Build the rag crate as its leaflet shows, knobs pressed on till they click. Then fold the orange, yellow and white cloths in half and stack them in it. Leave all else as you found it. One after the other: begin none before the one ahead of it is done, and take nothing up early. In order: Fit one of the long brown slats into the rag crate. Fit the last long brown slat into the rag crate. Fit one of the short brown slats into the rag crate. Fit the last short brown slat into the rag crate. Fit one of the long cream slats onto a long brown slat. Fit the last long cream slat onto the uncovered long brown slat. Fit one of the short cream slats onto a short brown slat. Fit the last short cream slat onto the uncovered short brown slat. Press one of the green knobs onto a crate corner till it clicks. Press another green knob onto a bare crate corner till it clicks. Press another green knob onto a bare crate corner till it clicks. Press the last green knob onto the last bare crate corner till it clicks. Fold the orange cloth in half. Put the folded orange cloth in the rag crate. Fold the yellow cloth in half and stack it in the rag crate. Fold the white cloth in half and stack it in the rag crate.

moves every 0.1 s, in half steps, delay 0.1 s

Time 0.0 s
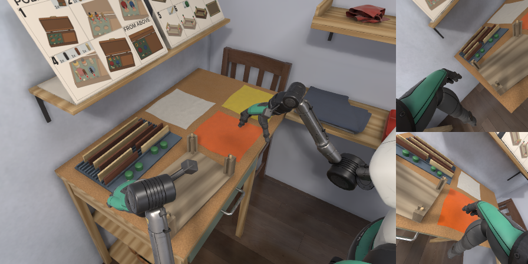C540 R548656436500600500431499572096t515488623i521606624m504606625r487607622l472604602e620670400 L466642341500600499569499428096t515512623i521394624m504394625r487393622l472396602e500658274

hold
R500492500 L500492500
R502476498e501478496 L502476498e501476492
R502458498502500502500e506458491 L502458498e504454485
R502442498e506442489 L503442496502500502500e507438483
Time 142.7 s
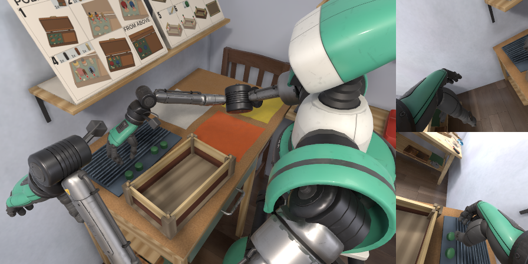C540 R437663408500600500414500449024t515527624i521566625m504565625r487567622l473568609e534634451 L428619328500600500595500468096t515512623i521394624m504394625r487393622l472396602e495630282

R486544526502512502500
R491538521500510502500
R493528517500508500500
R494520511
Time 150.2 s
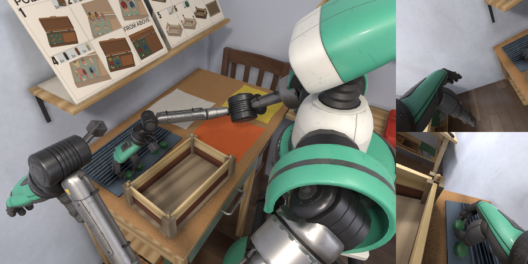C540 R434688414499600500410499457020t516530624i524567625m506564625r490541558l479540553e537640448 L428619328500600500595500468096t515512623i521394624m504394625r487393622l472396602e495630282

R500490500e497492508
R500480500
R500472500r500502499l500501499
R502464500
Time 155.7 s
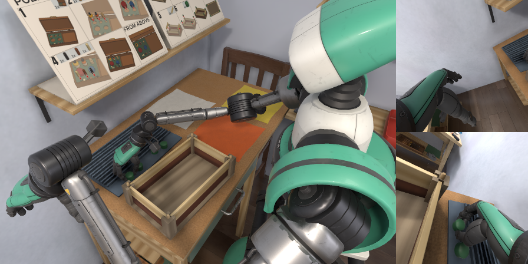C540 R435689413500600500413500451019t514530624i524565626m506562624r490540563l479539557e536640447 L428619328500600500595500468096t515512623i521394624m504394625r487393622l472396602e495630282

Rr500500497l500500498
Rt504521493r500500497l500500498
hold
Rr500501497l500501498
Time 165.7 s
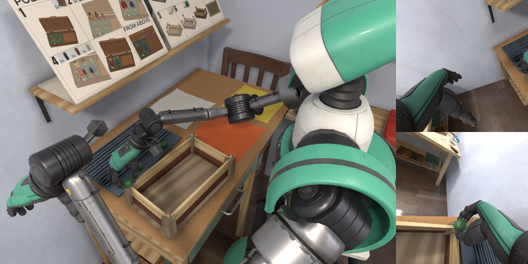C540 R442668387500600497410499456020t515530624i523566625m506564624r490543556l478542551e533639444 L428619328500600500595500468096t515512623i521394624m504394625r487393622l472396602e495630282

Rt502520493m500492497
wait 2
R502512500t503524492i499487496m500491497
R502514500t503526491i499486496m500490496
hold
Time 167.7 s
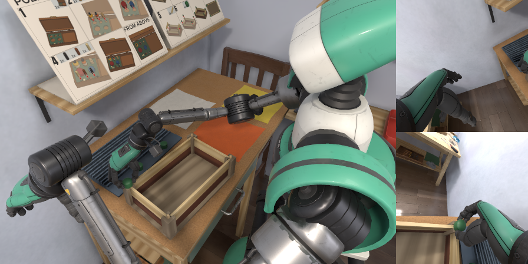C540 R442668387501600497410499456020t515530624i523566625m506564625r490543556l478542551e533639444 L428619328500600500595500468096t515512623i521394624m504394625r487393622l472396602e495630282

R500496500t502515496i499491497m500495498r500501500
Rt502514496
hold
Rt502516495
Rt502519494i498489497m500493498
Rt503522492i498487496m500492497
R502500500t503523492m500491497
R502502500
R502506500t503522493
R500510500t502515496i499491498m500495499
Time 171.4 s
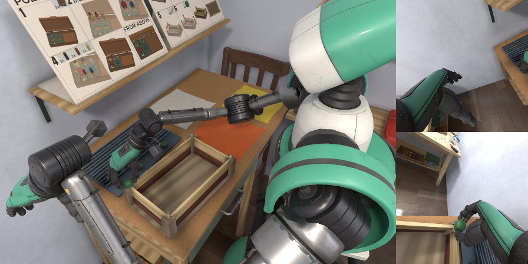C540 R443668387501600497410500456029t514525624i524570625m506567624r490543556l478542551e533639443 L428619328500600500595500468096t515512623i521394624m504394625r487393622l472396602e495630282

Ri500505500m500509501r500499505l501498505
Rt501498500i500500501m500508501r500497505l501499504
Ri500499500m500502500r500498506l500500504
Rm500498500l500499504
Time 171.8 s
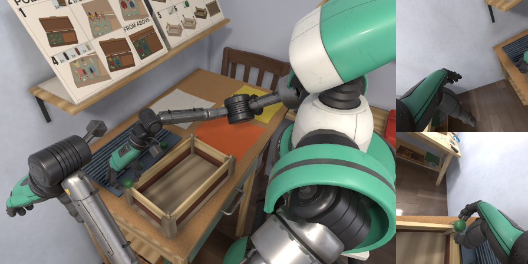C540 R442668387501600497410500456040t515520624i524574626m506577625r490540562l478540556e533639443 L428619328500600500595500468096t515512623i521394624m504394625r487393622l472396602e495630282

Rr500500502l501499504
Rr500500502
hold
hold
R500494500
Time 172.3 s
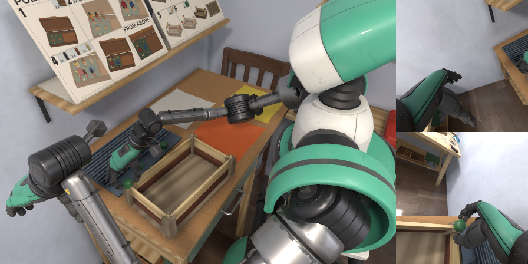C540 R442668387501600497410500456039t515520624i524574625m506574625r490540566l479539560e533639443 L428619328500600500595500468096t515512623i521394624m504394625r487393622l472396602e495630282

R500486500
R500476500
R502472500
R501468504
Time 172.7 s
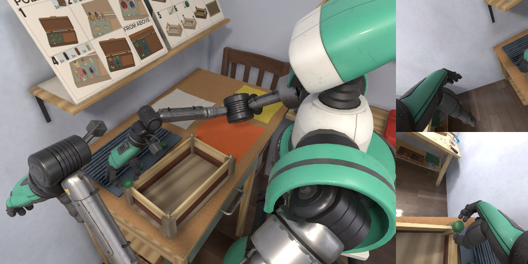C540 R443664387501600497410499456039t515520624i524574625m506574625r490540566l479539560e533638444 L428619328500600500595500468096t515512623i521394624m504394625r487393622l472396602e495630282

R500468512
R498476528502498500500
R497490546502496500500
R496500562502492500500
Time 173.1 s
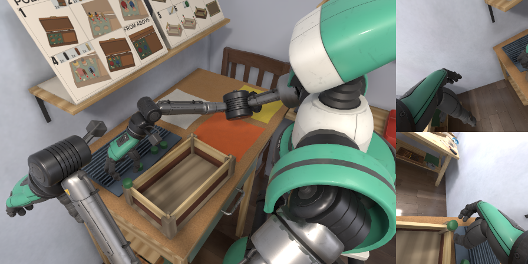C540 R442660392501600498411500455039t515520624i524574625m506574625r490540566l479539560e533636446 L428619328500600500595500468096t515512623i521394624m504394625r487393622l472396602e495630282

R497504572502492502500
R498506577504492503500
R498512575504492501500
R499524569502492500500
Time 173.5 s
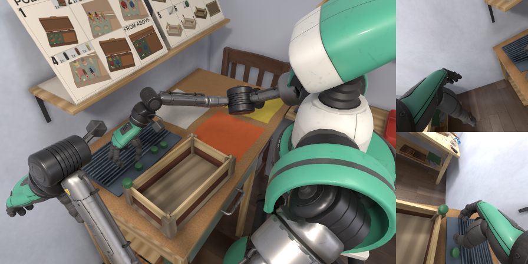C540 R442661407499600500414500450039t515520624i524574625m506574625r490540566l479539560e536635453 L428619328500600500595500468096t515512623i521394624m504394625r487393622l472396602e495630282

R500536563500494500500
R501544555500496500500
R502548549500496500500
R504550539500496500500
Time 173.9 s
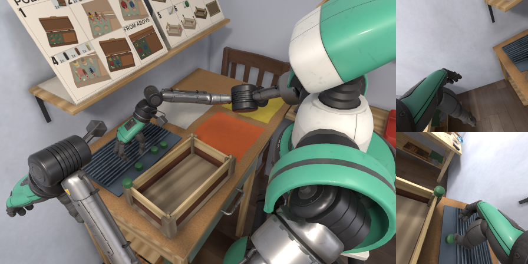C540 R442669419500600500416500446039t515520624i524574625m506574625r490540566l479539560e540637457 L428619328500600500595500468096t515512623i521394624m504394625r487393622l472396602e495630282

R503546531
R501540520
R502538512
R501532504
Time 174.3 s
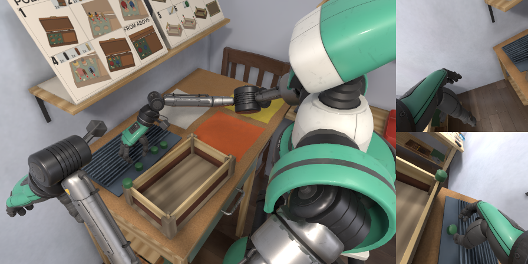C540 R442678424499600500416500445039t515520624i524574625m506574625r490540566l479539560e542639457 L428619328500600500595500468096t515512623i521394624m504394625r487393622l472396602e495630282

R502526500
R500518498
R500510500
R500504500
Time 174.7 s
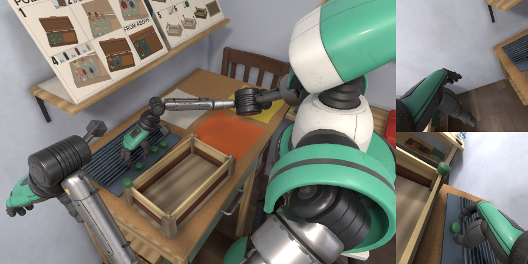C540 R442682424499600500416500445039t515520624i524574625m506574625r490540566l479539560e543640456 L428619328500600500595500468096t515512623i521394624m504394625r487393622l472396602e495630282

hold
hold
R500502500t500501500i500498500m500498500
R500506500t500506499m500497499
R500510500500498500500t500501500i500499500m500499500
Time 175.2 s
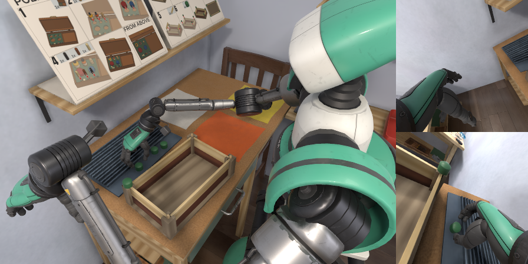C540 R442683424499600500416500445036t515522624i524572625m506572625r490540566l479539560e543640456 L428619328500600500595500468096t515512623i521394624m504394625r487393622l472396602e495630282

R500512500t500506499i500498500m500497499
R500512500t500498500i500500501m500500501
R500514500
R500514500t500497501i500501500
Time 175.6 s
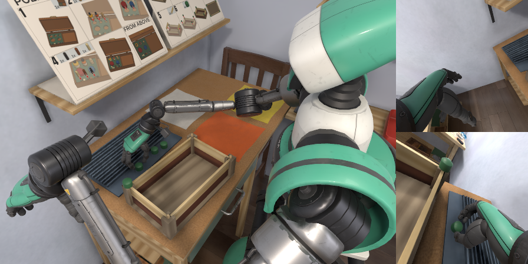C540 R442686424499600500417500445034t515523624i524572626m506571625r490540566l479539560e543641455 L428619328500600500595500468096t515512623i521394624m504394625r487393622l472396602e495630282

R500514500m500501500
R500510500
R500510500
R500508500
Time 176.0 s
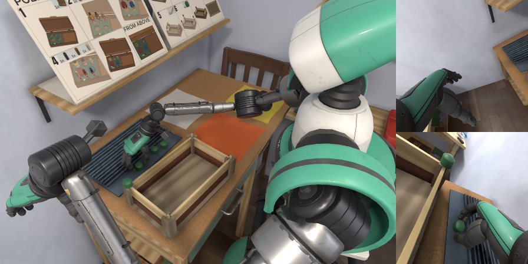C540 R442688424499600500417500445036t515522625i524572625m506572625r490540566l479539560e543641455 L428619328500600500595500468096t515512623i521394624m504394625r487393622l472396602e495630282

hold
hold
R502500500
hold
hold
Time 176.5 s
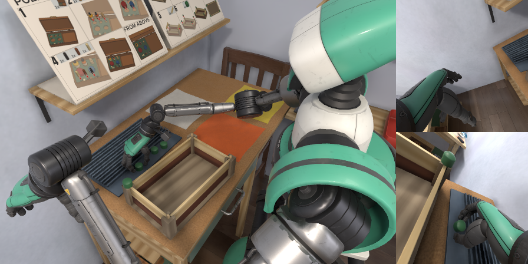C540 R442689424499600500417500445036t515522625i524572625m506572625r490540566l479539560e543642455 L428619328500600500595500468096t515512623i521394624m504394625r487393622l472396602e495630282

Rt500504500i500498500m500497500
Rt500506500i500495500m500495500
Rt500506500m500495500
Rt500505500i500495500m500495500
Ri500495500m500495500
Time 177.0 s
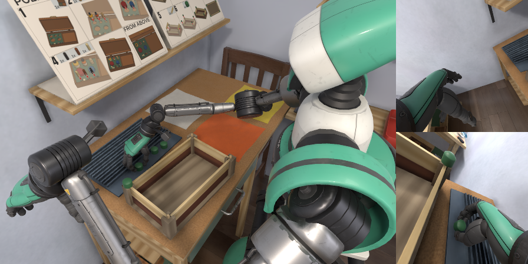C540 R442689424499600500417500445025t515527625i524568625m506567626r490540566l479539560e543642455 L428619328500600500595500468096t515512623i521394624m504394625r487393622l472396602e495630282

Rt500508498i500497499m500497499
Rt502523492i499491497m500491496r500500498l500500498
Rt504533486i498486495m499487493r500500497
Rt503528489i498486496l501500497
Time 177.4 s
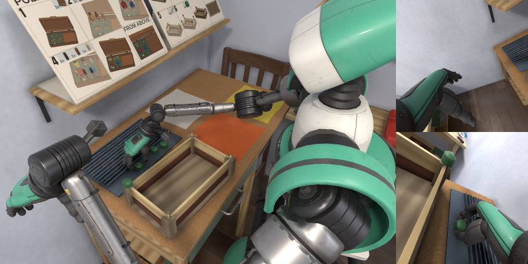C540 R442689424499600500417500445020t515531624i524567625m506565625r490540564l479539558e543642455 L428619328500600500595500468096t515512623i521394624m504394625r487393622l472396602e495630282

Ri498484495m500486494r500500497l501501497
Rr500500497
Rt502525490m500488495l500500498
Rt502523492i497486496m499488496r500500497l500500498
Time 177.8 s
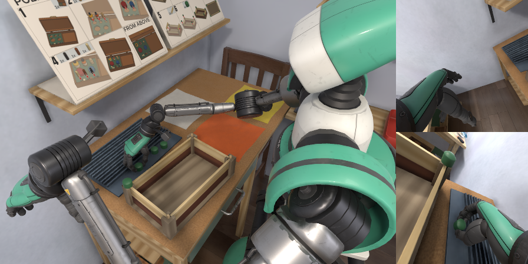C540 R442689424499600500417500445020t515531624i525567625m506565625r490540561l479540555e543642455 L428619328500600500595500468096t515512623i521394624m504394625r487393622l472396602e495630282

Rt502522492m500489496l500500498
Rt502520493i497487496m500490496r500501497l500501498
R500498500t502518494i498488497m500491497l500501498
R500494500t502517495i498489497m500492497r500501498
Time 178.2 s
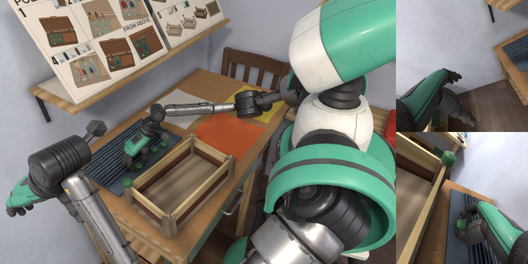C540 R442689424499600500417500445020t515531624i524567625m506565625r490541558l478540552e543642455 L428619328500600500595500468096t515512623i521394624m504394625r487393622l472396602e495630282

R500488500r500501499l500501499
R500480500t502516495r500501499l500501499e498490510
R500474500r500501499
R500464500t501516495i498490497m500493497r499501499
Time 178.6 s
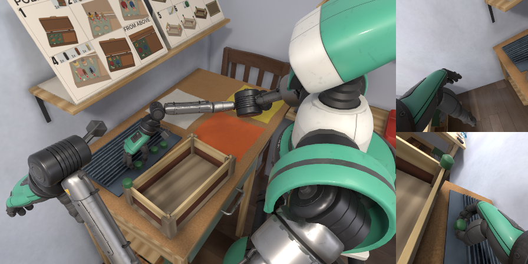C540 R442686424499600500417500445021t516530624i524567625m506565625r490542556l478542551e543640456 L428619328500600500595500468096t515512623i521394624m504394625r487393622l472396602e495630282

R500456498500498500500t501517495i498489497
R500448498m500492497
R503444496t501518494r500501500
R508438489498500500500
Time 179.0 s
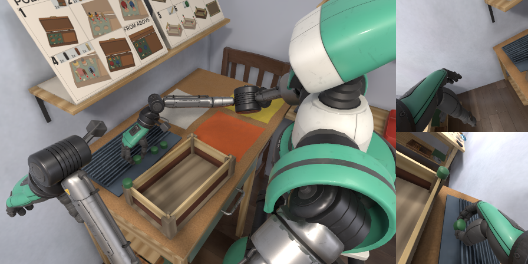C540 R442676423499600500417499444021t515530624i524567625m506565625r490543556l478542551e542638458 L428619328500600500595500468096t515512623i521394624m504394625r487393622l472396602e495630282

R514436478494498499500
R522436463492496499500
R530440450490494498500
R536452437490494498500
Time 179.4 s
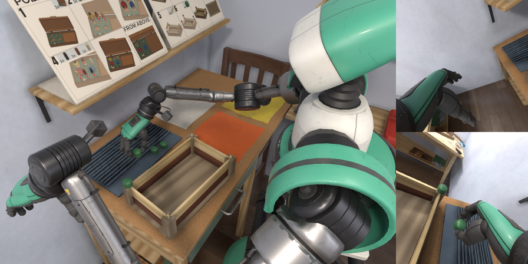C540 R446663416499600496418497442021t515530624i524567625m506565625r490543556l478542551e542636459 L428619328500600500595500468096t515512623i521394624m504394625r487393622l472396602e495630282

R540468429494494499500
R543486422496492497500
R544496416498492498500
R544500414500492500500
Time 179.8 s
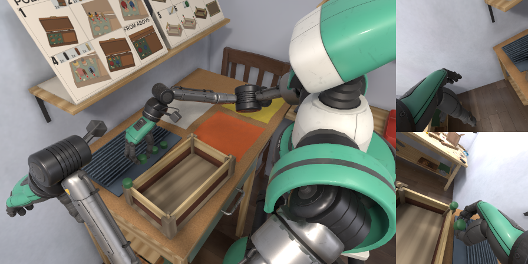C540 R455659401501600493421496439021t515530624i524567625m506565625r490543556l478542551e543639458 L428619328500600500595500468096t515512623i521394624m504394625r487393622l472396602e495630282

R544500414500492500500
R546500416500492500500
R544500416498492500500
R544500418498492498500t502519494i498488497
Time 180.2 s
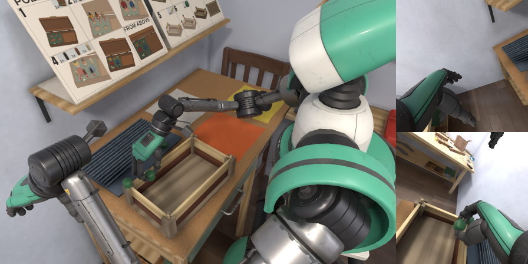C540 R464659384500600493425496434021t515530624i524567625m506565625r490543556l478542551e542642453 L428619328500600500595500468096t515512623i521394624m504394625r487393622l472396602e495630282

R543500420500492498500
R540500425500492500500
R535500433500492500500
R532500440500494500500t501518494
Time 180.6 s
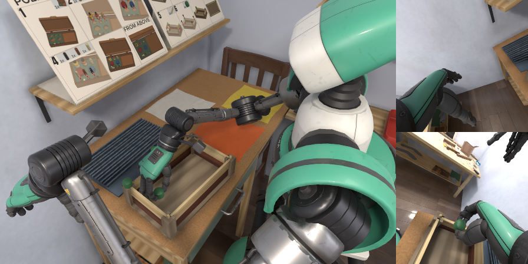C540 R472660368502600493428496430020t515530624i524567625m506565625r490543556l478542551e541644447 L428619328500600500595500468096t515512623i521394624m504394625r487393622l472396602e495630282

R526502450500496500500
R523506459500496500500
R515508470t501517495i499489497
R511514483
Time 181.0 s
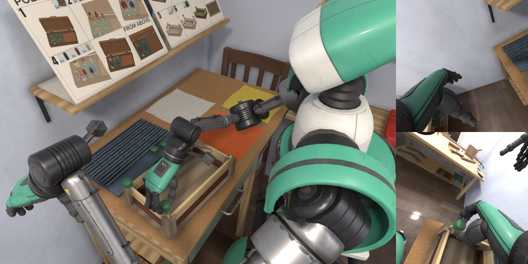C540 R476661360502600493430496429021t515530624i524567625m506565625r490543556l478542551e540646443 L428619328500600500595500468096t515512623i521394624m504394625r487393622l472396602e495630282

R505518495
R502516500t501516495m500493498
R500510500
Ri498490497
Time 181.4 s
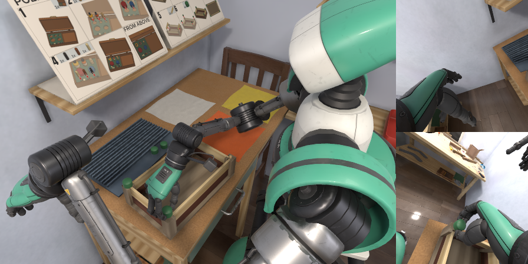C540 R477664359502600493430496429021t515530624i525566625m506565625r490543556l478542551e541647442 L428619328500600500595500468096t515512623i521394624m504394625r487393622l472396602e495630282

R500502500t502515495m500493497
Rt502514496m500494497
Ri498491497
Rt502516495i498490497m500494498
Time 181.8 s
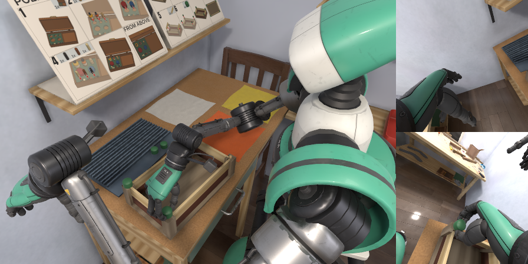C540 R477664359502600493430496429021t515530624i524566625m506564625r490543556l478542551e541647442 L428619328500600500595500468096t515512623i521394624m504394625r487393622l472396602e495630282

Rt502518495i498489497m500493498
R500500500t502520493i498488496m500492497
R502502500502500502500
Rt502519494
